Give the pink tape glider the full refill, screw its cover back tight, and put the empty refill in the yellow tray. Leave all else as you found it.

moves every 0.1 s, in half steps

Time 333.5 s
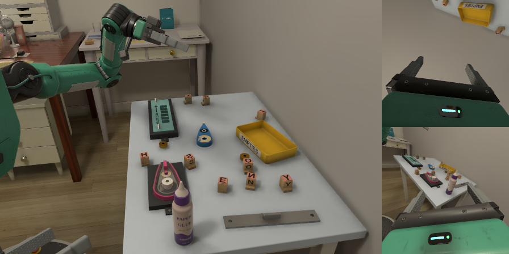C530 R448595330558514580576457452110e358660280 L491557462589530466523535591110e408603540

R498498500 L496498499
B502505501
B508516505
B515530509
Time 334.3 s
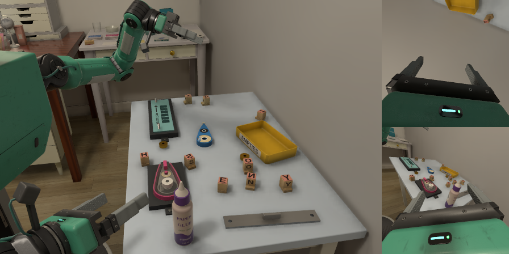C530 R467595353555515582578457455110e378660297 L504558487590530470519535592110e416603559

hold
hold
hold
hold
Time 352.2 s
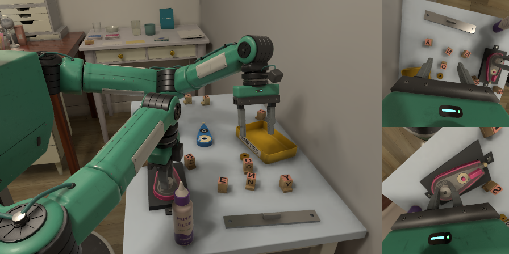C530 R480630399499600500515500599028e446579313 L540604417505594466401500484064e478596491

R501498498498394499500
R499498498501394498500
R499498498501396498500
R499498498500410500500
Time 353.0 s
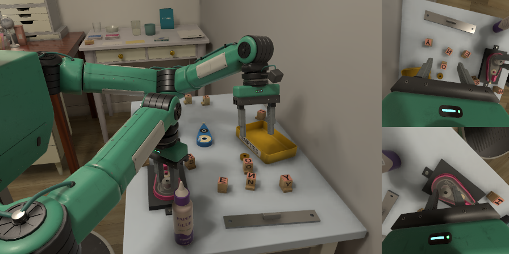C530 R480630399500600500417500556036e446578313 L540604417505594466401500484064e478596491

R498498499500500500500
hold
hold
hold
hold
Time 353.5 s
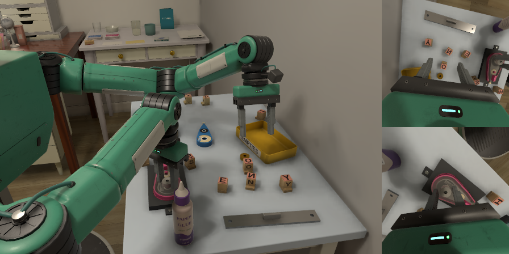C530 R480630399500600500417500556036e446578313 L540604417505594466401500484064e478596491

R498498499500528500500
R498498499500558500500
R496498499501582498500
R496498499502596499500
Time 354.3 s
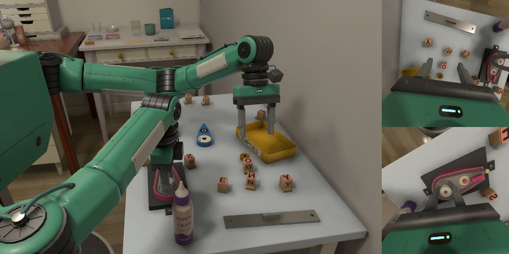C530 R480630399500600500517500598036e446579313 L540604417505594466401500484064e478596491

R498498499500606500500
R496498499501606498500
R496498499502606499500
R498498499502606499500
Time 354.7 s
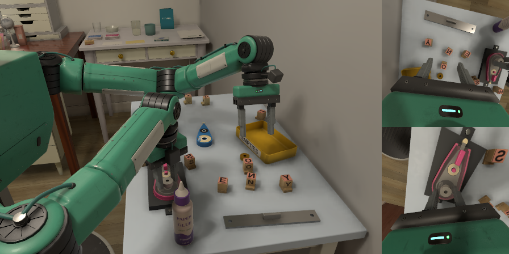C530 R480630399500600500582500557036e446580313 L540604417505594466401500484064e478596491

R498500499502608501500
R498500499500608500500
R498498499500606500500
R498496499501606498500
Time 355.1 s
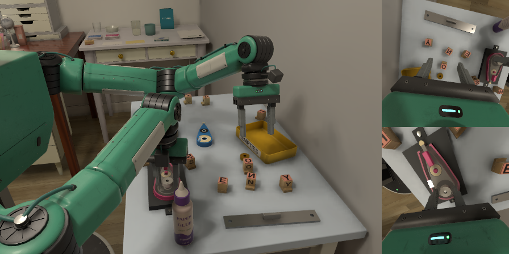C530 R480630399500600500598500481036e446580313 L540604417505594466401500484064e478596491

R496498499501606498500
R497498497502606501500
R499498498502606501500
R498498499500606500500
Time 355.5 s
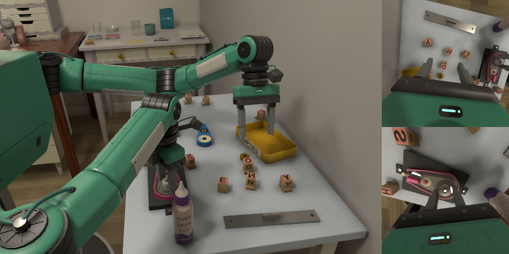C530 R480630399500600500556501417036e446581313 L540604417505594466401500484064e478596491

R498498499500606500500
R498498499501606498500
R498500499501606498500
R498498499500606500500
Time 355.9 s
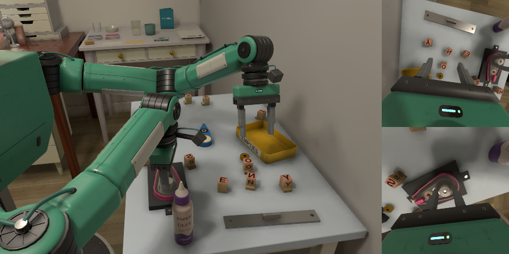C530 R480630399500600500481500402036e446582313 L540604417505594466401500484064e478596491

R498498499500606500500
R498498499500604500500
R496498499502590501500
R498498499502570501464
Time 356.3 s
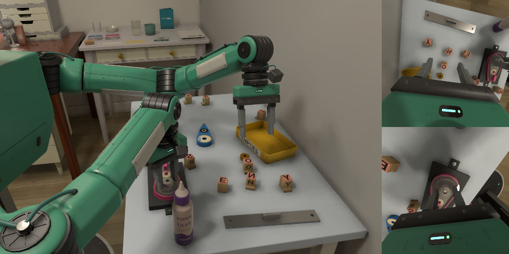C530 R480630399500600500420500441036e446583313 L540604417505594466401500484064e478596491

R498498499500540500500
R496500499500512500500
R496500499501476498500
R499500498500446500500
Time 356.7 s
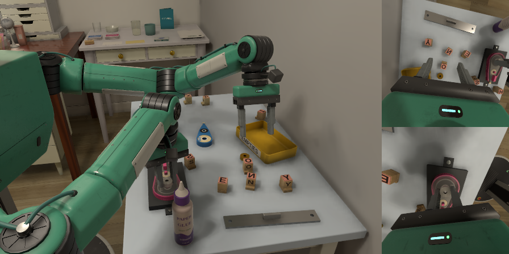C530 R480630399500600500414500450026e446583313 L540604417505594466401500484064e478596491

R499500498498418499500
R499498498498402499500
R499498498501396498500
R499498498500394500500
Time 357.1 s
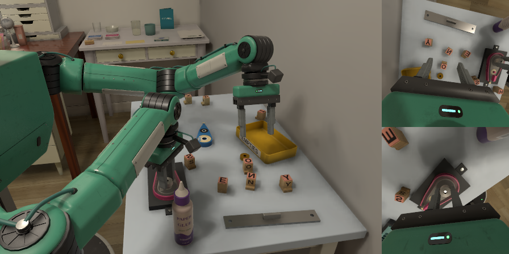C530 R480630399500600500464500407026e446582313 L540604417505594466401500484064e478596491

R499498498498394499500
R499498498498394499500
R499498498500394500500
R497498497500394500500
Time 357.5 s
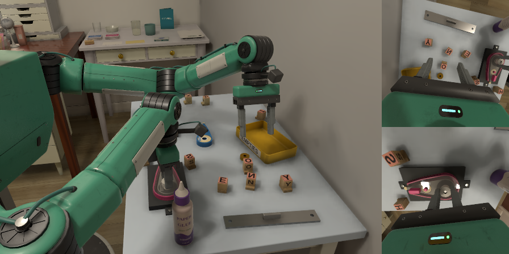C530 R480630399499600500541500409026e446581313 L540604417505594466401500484064e478596491

R497498497501394498500
R499498498498394499500
R499498498498394499500
R499498498500394500500
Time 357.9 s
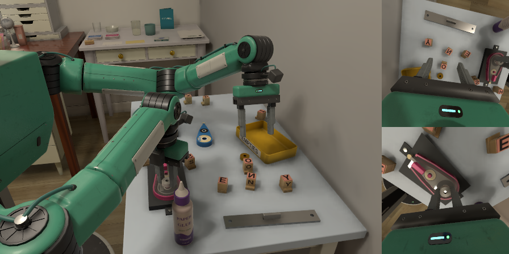C530 R480630399500600500594500465026e446580313 L540604417505594466401500484064e478596491

R497498497500392500500
R499498498498392499500
R499498498498394499500
R499498498498394499500
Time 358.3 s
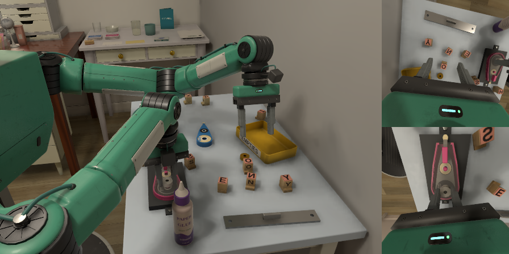C530 R480630399500600500591500542026e446580313 L540604417505594466401500484064e478596491

R499498498500394500500
R499498498500394500500
R499498498498394499500
R499498498498394499500
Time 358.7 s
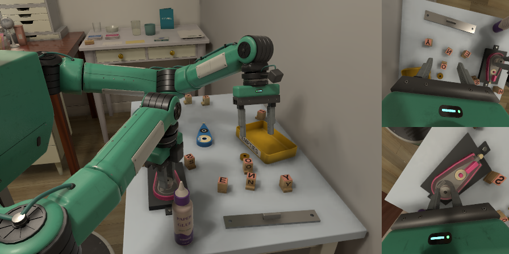C530 R480630399500600500534500594026e446579313 L540604417505594466401500484064e478596491

R499498498498394499500
R497498497498394499500
R497498497498394499500
R499498498498396499500
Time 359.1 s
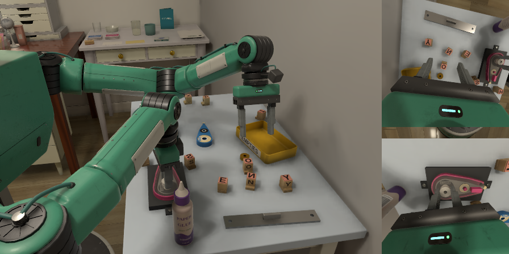C530 R480630399500600500458500591026e446579313 L540604417505594466401500484064e478596491

R499498498498410499500
R499498498498430499510
R499498498501458498500
R498498499501484498500
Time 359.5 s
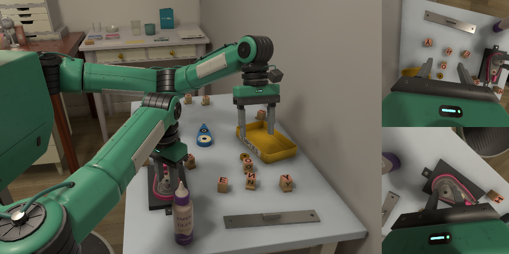C530 R480630399500600500418500557036e446579313 L540604417505594466401500484064e478596491

hold
hold
hold
hold
hold
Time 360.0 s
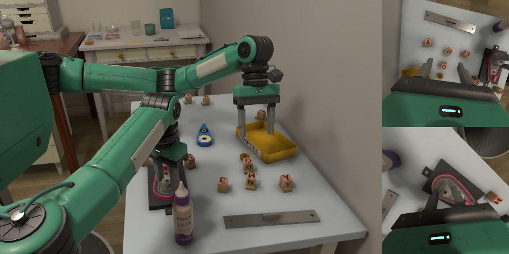C530 R480630399500600500417500556036e446579313 L540604417505594466401500484064e478596491

R498498499500526500500
R498498499500556500500
R496500499500582500500
R496500499500598500500
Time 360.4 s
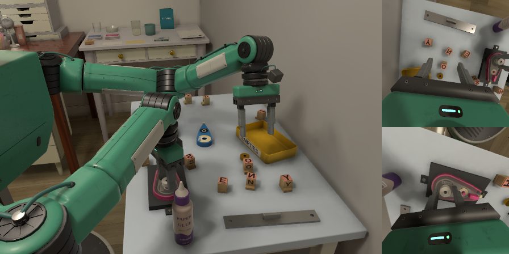C530 R480630399500600500451500587036e446579313 L540604417505594466401500484064e478596491

R499498498502604501500
R499498498502606501500
R498498499500608500500
R498498499501606498500
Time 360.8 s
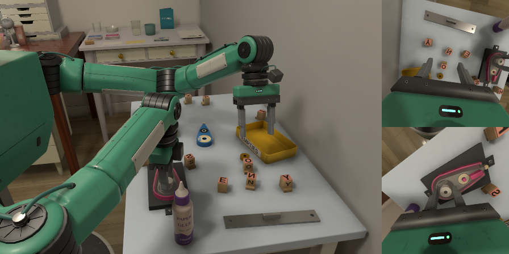C530 R480630399500600500527500596036e446579313 L540604417505594466401500484064e478596491

R498498499501606498500
R496498499502606501500
R496498499502606501500
R498498499500606500500
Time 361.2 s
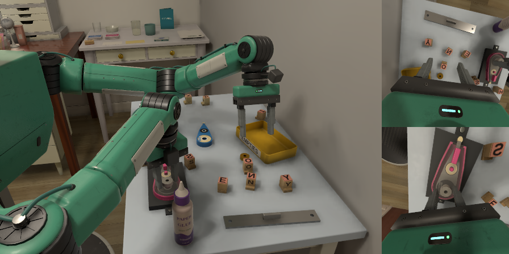C530 R480630399500600500587500549036e446580313 L540604417505594466401500484064e478596491

R498498499501606498500
R498498499501606498500
R498498499502606501500
R498498499502606501500
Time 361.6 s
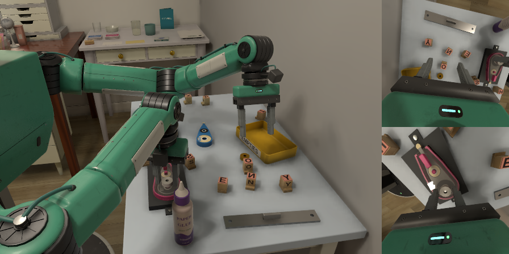C530 R480630399499600500596501472036e446580313 L540604417505594466401500484064e478596491

R496500499501606498500
R496498499501606498500
R499498498500606500500
R499498498500606500500
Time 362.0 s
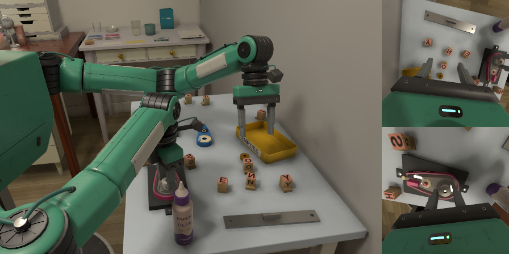C530 R480630399500600500548500412036e446581313 L540604417505594466401500484064e478596491

R498498499500606500500
R498498499501606498500
R498498499501608498500
R498498499502608501500
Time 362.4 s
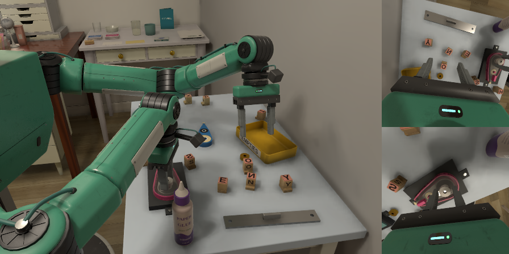C530 R480630399500600500471500404036e446582313 L540604417505594466401500484064e478596491

R498498499502606501500
R499498498500602500500
R496498499500590500500e500500500
R496498499500570500464
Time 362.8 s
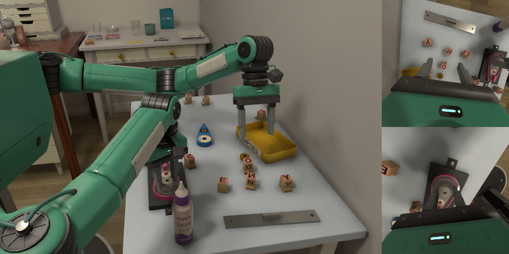C530 R479630399500600500416500446036e446582313 L540604417505594466401500484064e478596491

R498498499501540498500
R498498499501512498500
R496500499500476500500
R498500499500442500500
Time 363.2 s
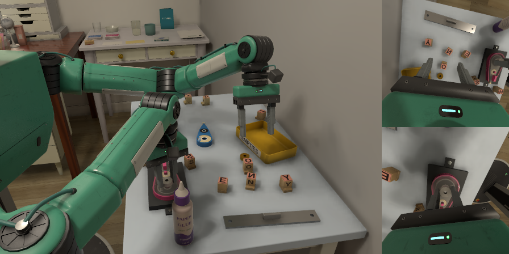C530 R480630399500600500417500445028e446582313 L540604417505594466401500484064e478596491

R496500499500414500500
R496500499500398500500
R496500499500390500500
R496500499499388502500
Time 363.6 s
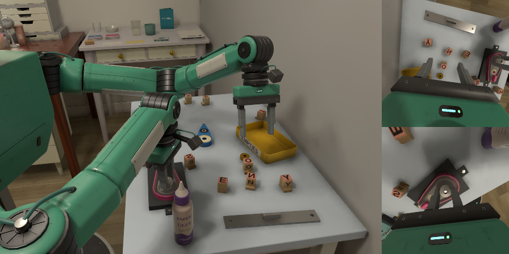C530 R480629399500600500476500403028e446581313 L540604417505594466401500484064e478596491

R497500497499388502500
R497500497500388500500
R497500497500388500500
R497500497498388499500
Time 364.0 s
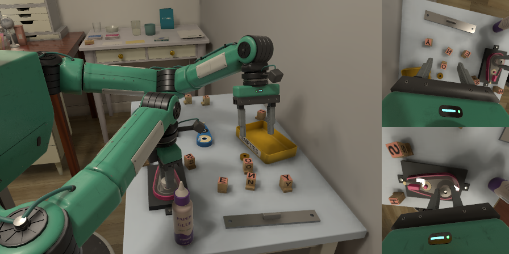C530 R480630399500600500555500416028e446581313 L540604417505594466401500484064e478596491

R497500497498388499500
R497500497498386501500
R497500497499388502500
R497498497500388500500
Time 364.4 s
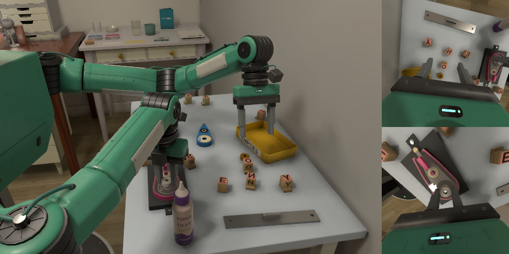C530 R480629400500600501599500483028e446580313 L540604417505594466401500484064e478596491

R497498495498388499500
R497500495498388499500
R497500495498388501500
R497498495498388499500
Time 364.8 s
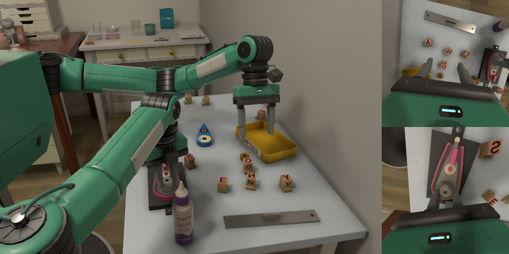C530 R480629399500600501579500561028e446579313 L540604417505594466401500484064e478596491

R497498495498388499500
R497500497498388499500
R499500498496388499500
R499500498498390499500
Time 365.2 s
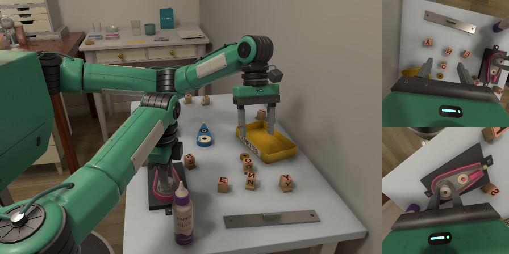C530 R479629399500600501509499600028e446579313 L540603417505594466401500484064e478596491

R499500498498390499500
R499500498498392499500
R499500498499406498500
R499500498499426498510
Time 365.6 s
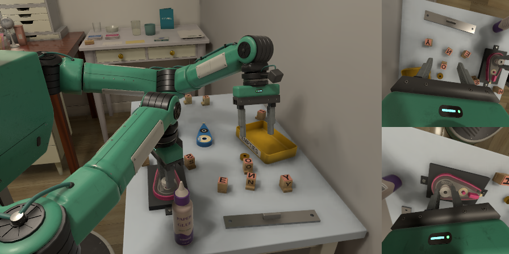C530 R479629399500600501440499580028e446579313 L540604417505594466401500484064e478596491

R499500498499456498508
R499500498498484499500
hold
R498496499500500500500
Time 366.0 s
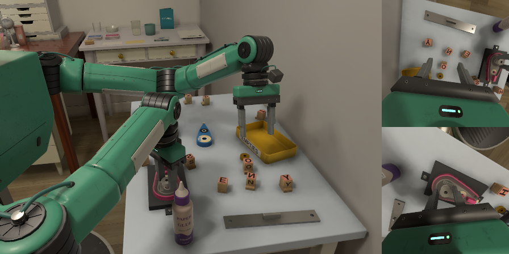C530 R480630399500600500430500572036e446578313 L540604417505594466401500484064e478596491

hold
R498498499
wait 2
R496498499501500498464
hold
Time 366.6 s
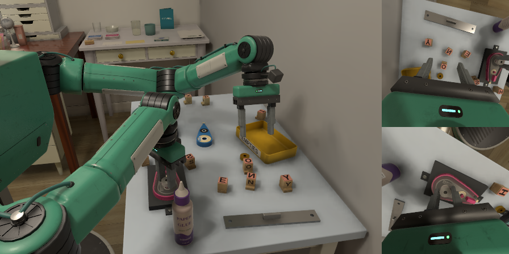C530 R479629399500600500430500572028e446578313 L540604417505594466401500484064e478596491

R496498499500500500500
hold
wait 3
R498496499
R498494499
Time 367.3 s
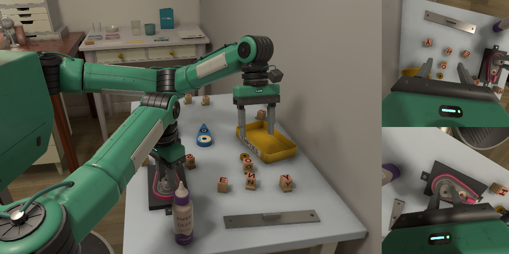C530 R479629399500600500430500572028e446578313 L540604417505594466401500484064e478596491

R498494499
R498494499
hold
hold
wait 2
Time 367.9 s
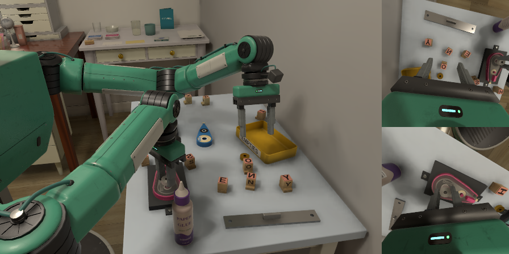C530 R479629399500600500430500572028e446578313 L540604417505594466401500484064e478596491

R497494497
R496484499
R498474501500502500500
R499468512500510500500
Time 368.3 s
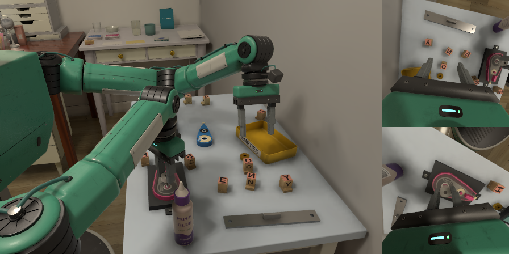C530 R479625400500600500431500573028e446576313 L540604417505594466401500484064e478596491

R501466527500520500500
R504472549500534500500
R505482566500546500500
R504492578501556498500
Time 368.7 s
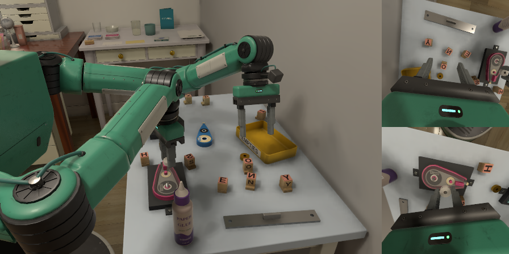C530 R481620411500600500454500589028e449573322 L540604417505594466401500484064e478596491

R505498582501560498500
R505504582502560499500
R505508582502560499500
R506512580502558501500
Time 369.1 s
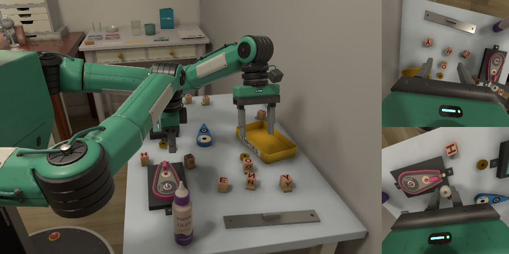C530 R482622429500600500498500600028e452572339 L540604417505594466401500484064e478596491

R506518578500556500500
R503530565501548498500
R502542548501536498500
R502550525502520499500
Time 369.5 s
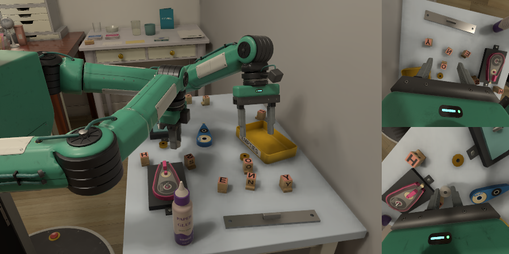C530 R484629442500600499529501596028e453575354 L540604417505594466401500484064e478596491

R499552510502508499500
R498542499
R498526499
R499512498500500500500
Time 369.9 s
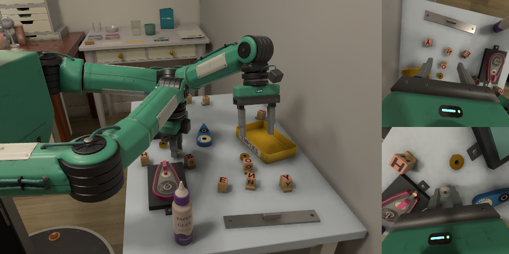C530 R484637443500600500531500595028e453580355 L540604417505594466401500484064e478596491

R499506498
hold
hold
R496498499500500500512
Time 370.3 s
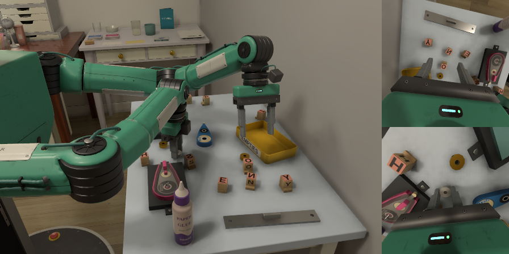C530 R484638443500600500531500595032e453581355 L540604417505594466401500484064e478596491

hold
hold
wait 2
R499494498
R499484498
